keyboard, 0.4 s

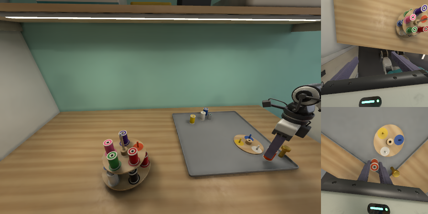R 451 407 335, 0 100 0, 83 0 56, 30. L -355 175 100, 0 100 0, 94 0 34, 128. Base. Head -20 30. Camera 472, 0 50 87, 100 0 0

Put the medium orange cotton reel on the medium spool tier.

R> a85 r23 w1 q6 x6
